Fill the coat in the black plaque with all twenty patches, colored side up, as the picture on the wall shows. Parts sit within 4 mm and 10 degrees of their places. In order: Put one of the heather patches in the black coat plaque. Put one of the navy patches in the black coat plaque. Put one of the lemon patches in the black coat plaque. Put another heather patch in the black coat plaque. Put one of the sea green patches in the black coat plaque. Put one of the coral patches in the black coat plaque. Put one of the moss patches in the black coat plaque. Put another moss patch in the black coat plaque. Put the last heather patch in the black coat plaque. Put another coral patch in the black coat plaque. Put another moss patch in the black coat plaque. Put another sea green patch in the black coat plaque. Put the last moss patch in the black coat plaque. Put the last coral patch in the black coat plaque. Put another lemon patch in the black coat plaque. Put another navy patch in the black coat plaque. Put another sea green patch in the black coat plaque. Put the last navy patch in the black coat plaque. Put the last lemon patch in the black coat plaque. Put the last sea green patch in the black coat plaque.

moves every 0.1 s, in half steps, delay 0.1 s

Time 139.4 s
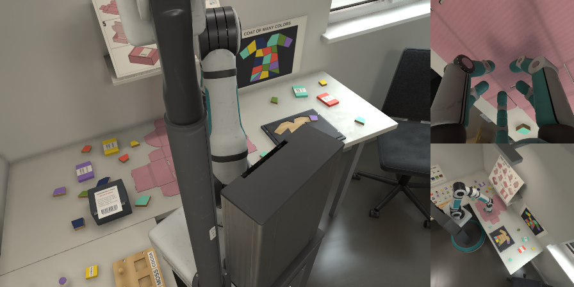C543 R476708461493599487590512541048t500468647i531490647m519526647r481526646l469490646e494567406

R373498468506480502500
R373496468503480503500
R373488468503480503500
R372476468504480501500
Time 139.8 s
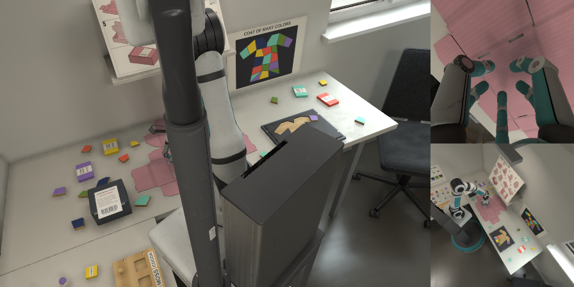C543 R449708453495599489583510555048t500468647i531490647m519526647r481526646l469490646e484568403

R372462466504480501500
R374456467503480503500
R373468468503480503500
R373486468504480501500
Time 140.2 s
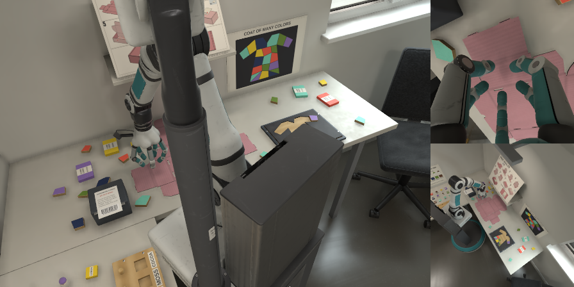C543 R421700446496600492574508567048t500468647i531490647m519526647r481526646l469490646e476569399

R372496468504480501500
R373498468504480501500
R374498467504480501500
R376498467504480501500
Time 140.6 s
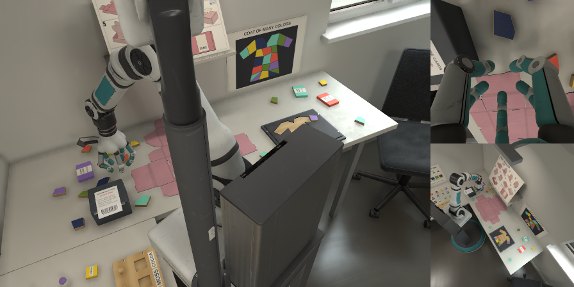C543 R393700439498600495563505578048t500468647i531490647m519526647r481526646l469490646e461575400

R376498467504480501500
R376502467504482501500
R376518467504480501500
R382536467504480501500
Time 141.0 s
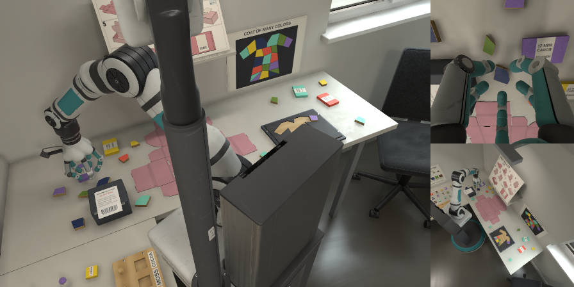C543 R366701431499600498550502586048t500468647i531490647m519526647r481526646l469490646e444587399

R398538472502484501500
R416530479502486501500
R446524486502490501500
R470522490
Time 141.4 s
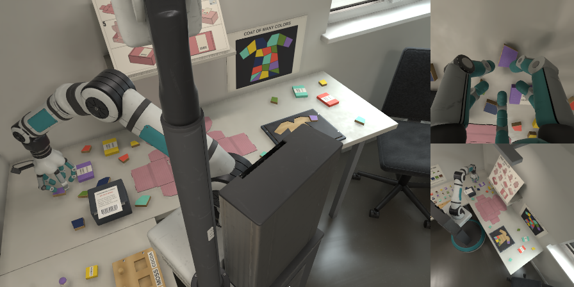C543 R345709426501600499540500592048t500468647i531490647m519526647r481526646l469490646e431602398

R489514496501498503500
R498504499
hold
hold
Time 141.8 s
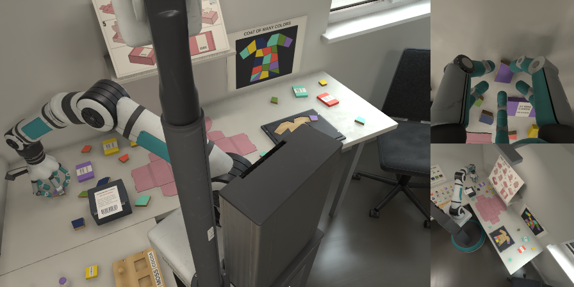C543 R342711425500600500538500592048t500468647i531490647m519526647r481526646l469490646e430604398

hold
hold
R504496501
R506496502
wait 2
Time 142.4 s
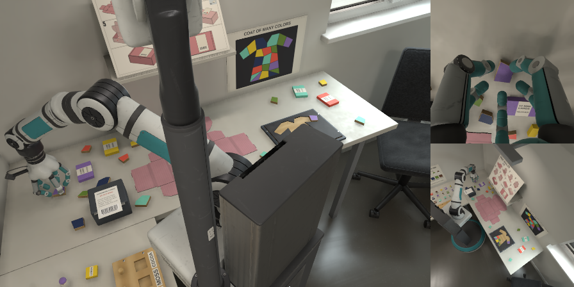C543 R342711425500600500538500592048t500468647i531490647m519526647r481526646l469490646e430603398

hold
R504516501
R503532503
R503532503
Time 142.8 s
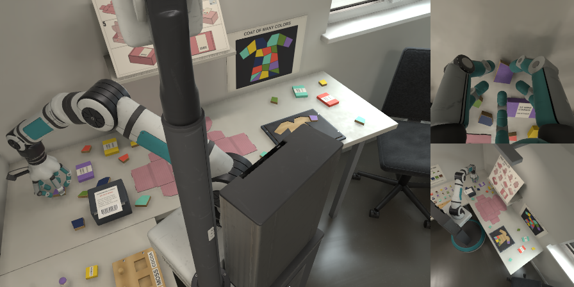C543 R342715425500600500538500592048t500468647i531490647m519526647r481526646l469490646e429605398

R502522501
hold
R502502501
hold
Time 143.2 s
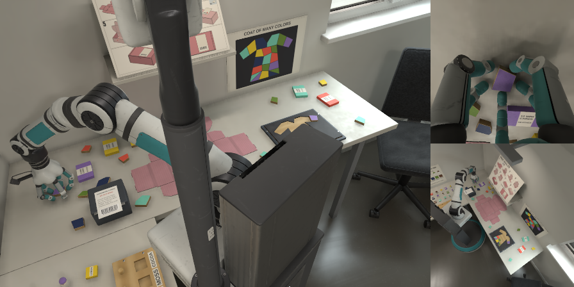C543 R342718426500600500538500592048t500468647i531490647m519526647r481526646l469490646e428607399

Rt500504500i496501500m497497500r502498500l503501500
Rt500506500i495501500m497496500r503496500l504501500
Rm497495500l504501500
Rt500506500i495502500m497495500r503496500l504501500
Rt500505500i495502500m497495500r503496500l504501500
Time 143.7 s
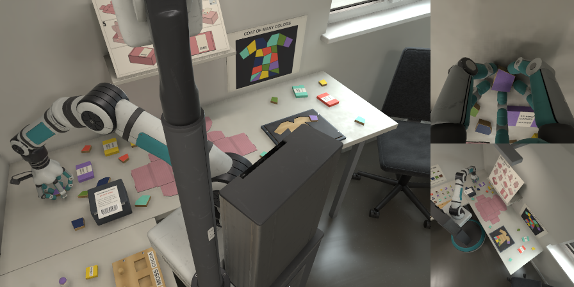C543 R342718426500600500538500592038t500474647i526491647m516521647r483523647l473491646e428607399

Rt500505500i499500500m497496500r501500500l504501500
R504498499t500500499r500500499l505502500
Rt500500499m499499499r500500499l505502500
Rt500504498i496501498m497497498r502497498l502501499
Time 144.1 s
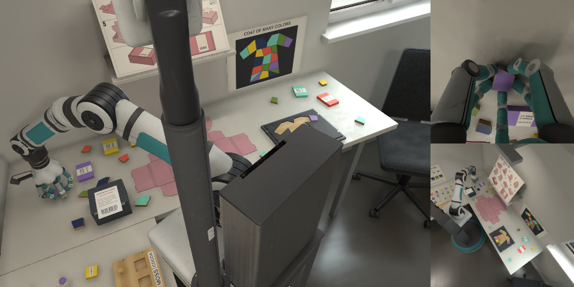C543 R342718426500600500538500592036t500475647i526491647m515519648r483523647l477492647e428606399

Rt500507498i493503497m495495497r504495498l503501498
R502492501m495494497
R502482501t500505499i494502498l504501498
R502468501l504502498
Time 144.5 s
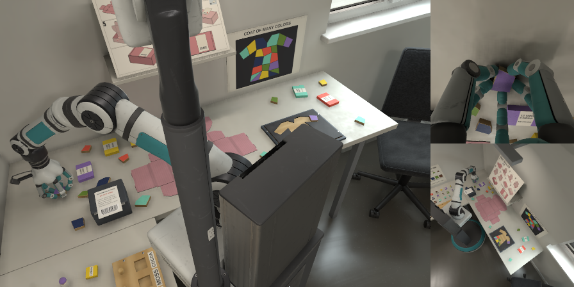C543 R342717426500600500538500592034t500477647i525493647m514520647r483522647l477492646e429606399

R503456499l503502498
R503462499t500504498
R503478499
R502494501
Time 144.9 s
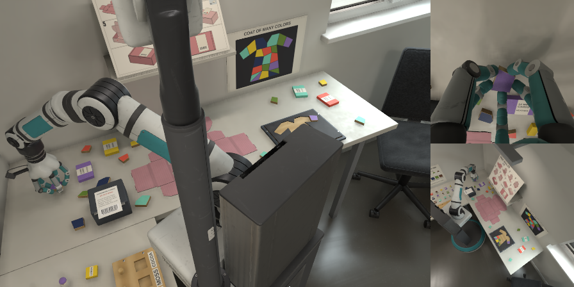C543 R342710425500600500538500592034t500477647i525493647m514520647r483522647l478492646e431603398

hold
Ri494501498m497493497r505496498l502503499
R510498501
R522498505
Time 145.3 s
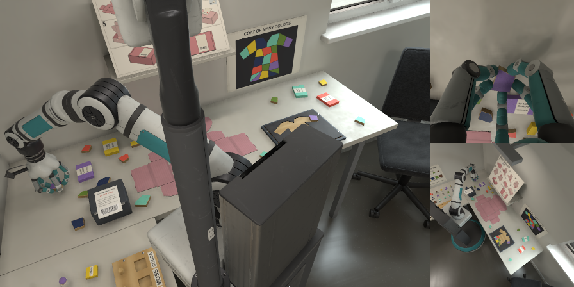C543 R343710426500600500538500592034t500477647i525492647m515519647r484523647l477492646e431602398

R544488513500498500500
R571472521
R596458528500498500500
R618450533500498500500
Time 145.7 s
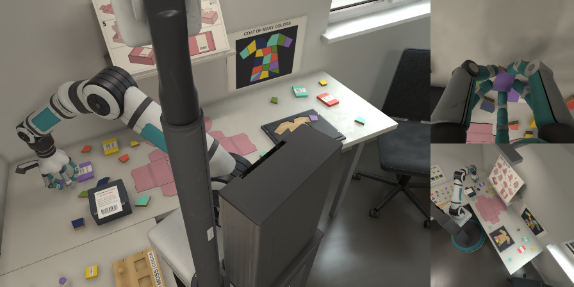C543 R356705430500600500537500593034t500477647i525492647m515519647r484523647l477492646e440591399

R629458537498496499500
R633478538
R633494538501496498500
R633500538501496498500
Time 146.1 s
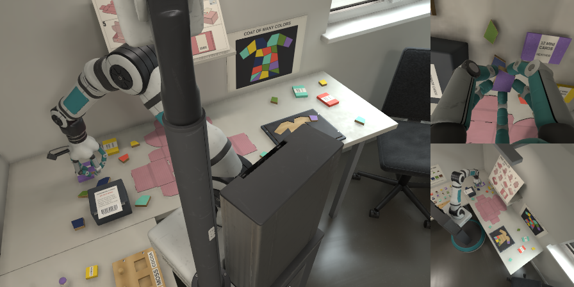C543 R384700438499600500535501594034t500477647i525492647m515519647r484523647l477492646e458577399

R633498538501496498500
R633498538
R631510537501496498500
R631530537
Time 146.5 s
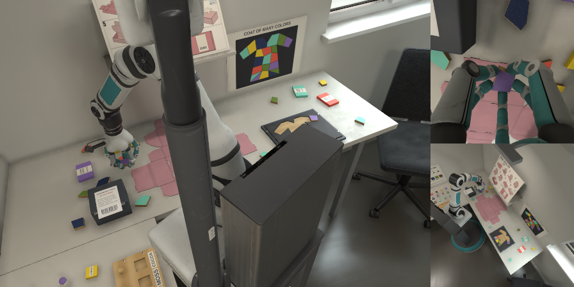C543 R412701446499600500532500595034t500477647i525492647m515519647r484523647l477492646e472570399

R633542538501496498500
R633542538
R630530539500498500500
R631514537500496500500i494503497m495494497r503495498
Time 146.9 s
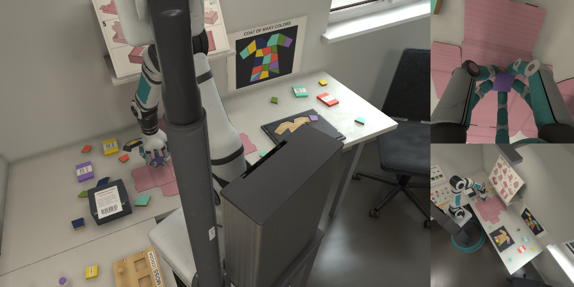C543 R441710454499600499530501595034t500477647i525492647m515519647r484523647l477492646e481569403

R633502538501496498500
R633498538501496498500
R632498540
R632498540503498499500
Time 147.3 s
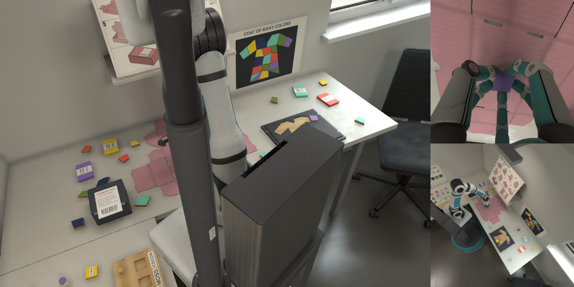C543 R469710462499600499527501596034t500477647i525493647m514520647r483522647l477492646e491567404

R632498540501496498500i494502498r504496498l501504499
R630498539501496498500
R630498539
R632498540501498496500
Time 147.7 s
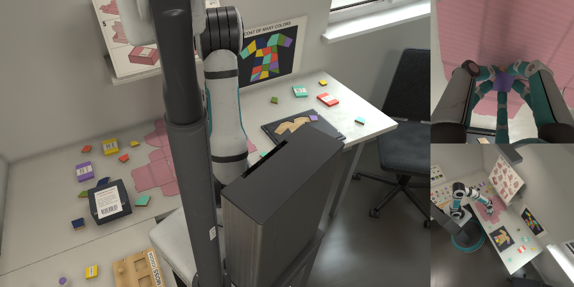C543 R497710470499600499525501597034t500477647i525493647m514520647r484523647l477493646e501568407

R632498542501496496500
R632500542501496498500
R632498540501496498500
R632498540501496498500
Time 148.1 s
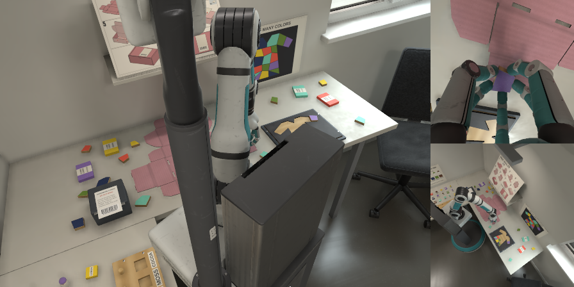C543 R525710479499600500522500597034t500477647i524493647m514520647r484523647l477493646e511571414

R632498540
R632500542501496498500
R632500542
R632498540501496498500
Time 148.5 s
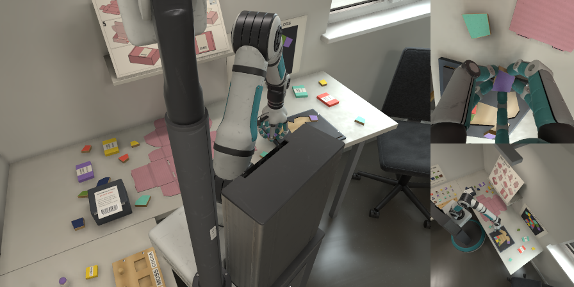C543 R553710487499600500520500598034t500477647i524493647m514520647r484523647l477493646e523577421

R630498539
R629498537501498498500
R620498533501496498500
R602498530
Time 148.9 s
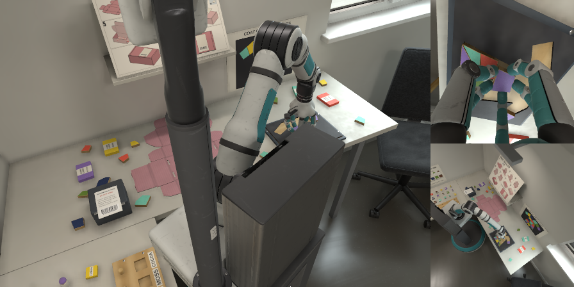C543 R581710495499600500517501598034t500477647i524493647m514520647r484523647l477493646e536587427

R575500523
R546504513
R523508506
R508514503501498498500
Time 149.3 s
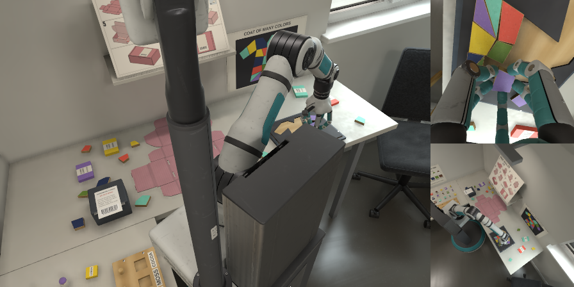C543 R593711499499600500517500599034t500477647i524493647m514520647r484523647l477493646e542593430

R500514500
R498510499501500498500
R498506499t500502499i497501498m498496498r503498499l501501499
Rt500501500i499500500m500499500r500499500l501500500
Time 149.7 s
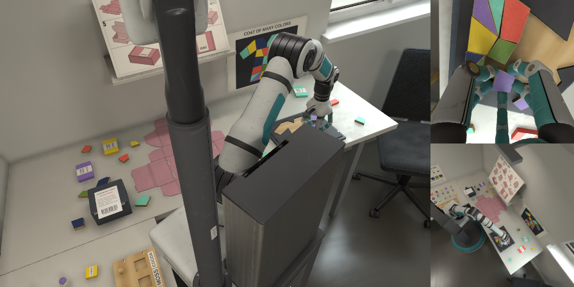C543 R593714499500600500516500599034t500477647i525493647m514520647r484523647l477493646e543594431

Rt500499500i501500500m500501500r500501500l499500500
Rt500499500i501500500m500501500r499501500
Rt500499500i501500500m501501500l498500500
Rt500498500i501500500m501501500r499501500l498500500
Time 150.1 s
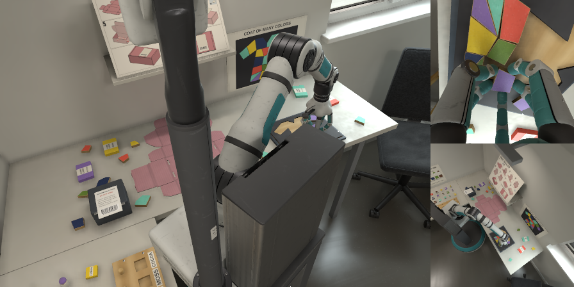C543 R593714499500600500516500599037t500476647i526492647m515521647r483524647l476492646e543594431

Rt500494500i504498500m503505500r497504500l494499500
Rt500491499i506497499m505507499r495507499l492498500
Rt500493499m504506499l494498500
Ri503499500r498503500
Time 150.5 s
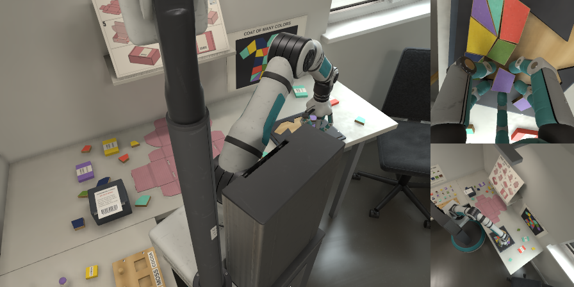C543 R593714499500600500516500599051t500468646i531490646m519526647r479529646l469490646e543594431

Ri501500500
Rm500500501r501498500
Rm500499500r502498500
Rr502497500
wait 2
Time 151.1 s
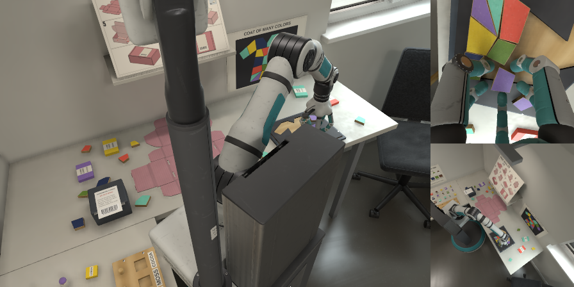C543 R593714499500600500516500599050t500467646i532490647m520527646r480527646l468490646e543594431

hold
hold
R497498497
R495498496
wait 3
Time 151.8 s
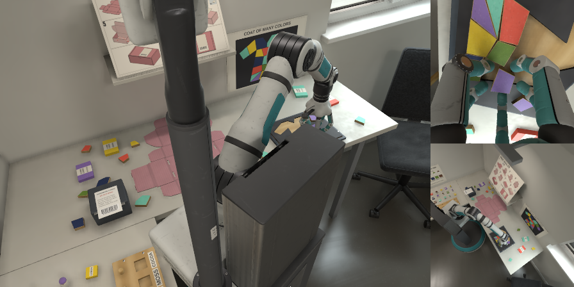C543 R593714499500600500516500599050t500467646i532490647m520527646r480527646l468490646e542594431

R500496500493500502500
R500492500482500504500
R500492500473500504500
R501492496473500504500
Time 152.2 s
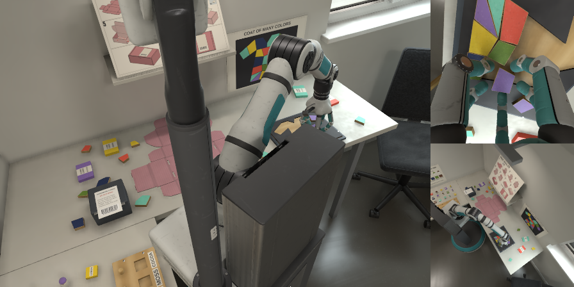C543 R593713499498599489516512598050t500467646i532490647m520527646r480527646l468490646e543599434

R503492492478500503500
R502494488487500502500
R500498487
R501498485
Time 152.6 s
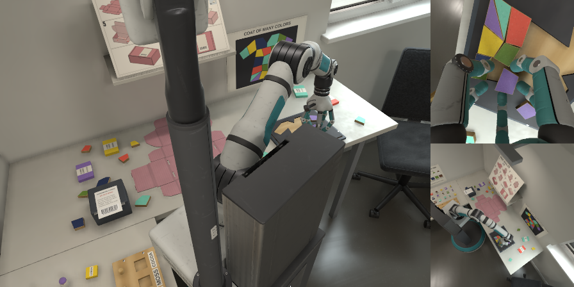C543 R593712497496597478516522596050t500467646i532490647m520527646r480527646l468490646e544602437

R500498487
R502498488
R502498488
R500498487
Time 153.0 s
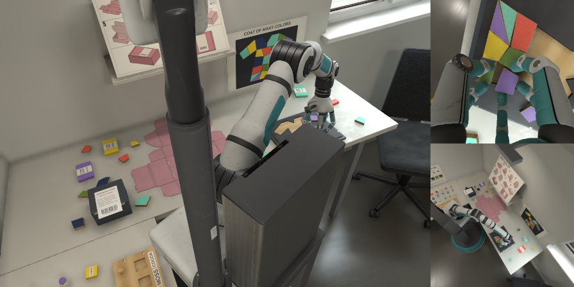C543 R594712494496597478516522596050t500467646i532490647m520527646r480527646l468490646e545601436

R500498487
R500500487
R497498489
hold
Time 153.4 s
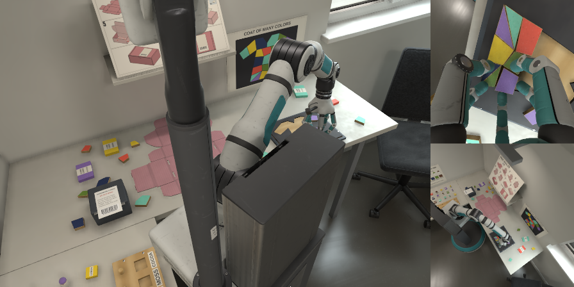C543 R594712492496597478516522596050t500467646i532490647m520527646r480527646l468490646e544599434

R497498497
R497500501
R500498506
hold
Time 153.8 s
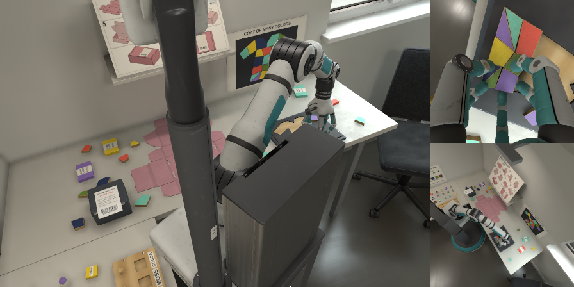C543 R594712492496597478516522596050t500467646i532490647m520527646r480527646l468490646e544600435

R499498502
hold
hold
R499488497
R497478497t500501500i498500500m499499500r501499500l501500500
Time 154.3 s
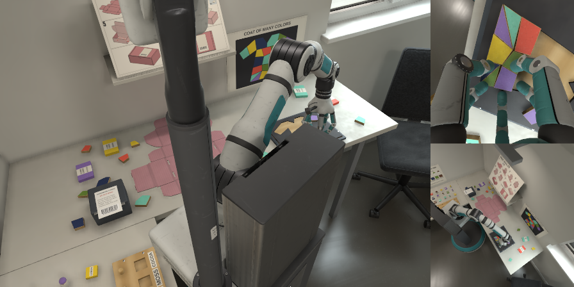C543 R594712493496597478516522596050t500467646i532490647m520527646r480527646l468490646e544600435

R486478497t500504500i495501500m497496500r503496500l504501500
R470484496503498499500t500508500i492502500m495493500r505494500l508502500
R443492494504496499500t500510500i490503500m493492500r506492500l510503500
R417496489506496500500t500511500i489504500m493491500r507491500l511503500
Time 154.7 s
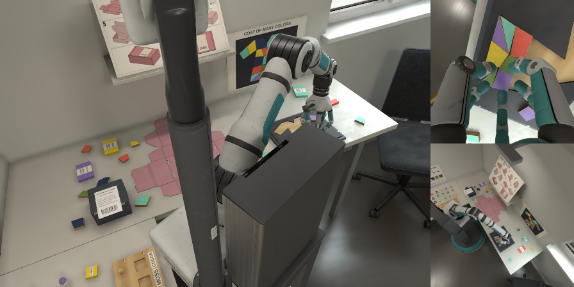C543 R587708492497598480515521597037t500474646i525492647m516521647r484522647l474492646e540594432

R392498481507496498500t500501500i496501499m498497499r502497499l503501499
R375498475509494499500t500503499i495502498m497495498r503495498l505502498
R368498473509494499500t500501500i498501500m499498500r501498500l502501500
R368498473509494499500t500504501i498501501m498498501r502498501l503501501
